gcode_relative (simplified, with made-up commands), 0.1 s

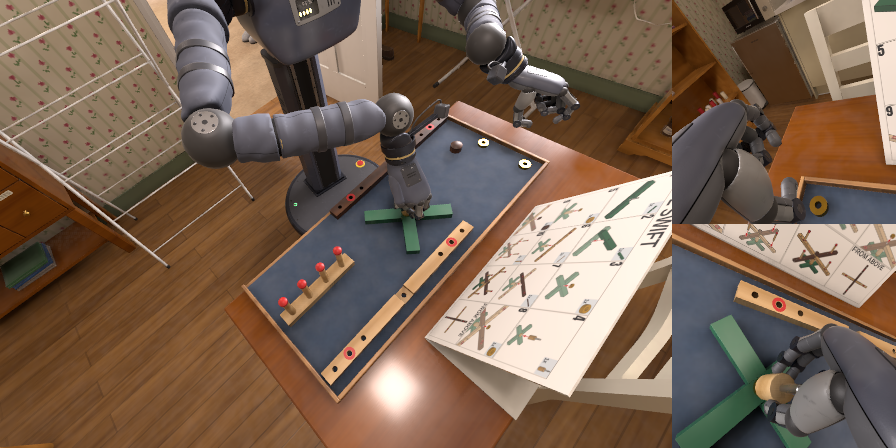R 524 -61 76, -25 4 -97, 96 -15 -25, 26, tips 15 26 124, 24 67 125, 6 68 125, -10 42 56, -22 42 51. L 589 260 142, 36 3 -93, -71 -64 -29, 22, tips 16 -21 107, 17 -72 108, 6 -43 74, -10 -40 66, -21 -39 59. Base. Camera 811 -358 659, -50 19 -85, 55 82 -14

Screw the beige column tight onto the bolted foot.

T1 G91 G1 X-0.3 Y-0.1 Z0.3 A-0.1 B0.0 C-12.5 S11.8
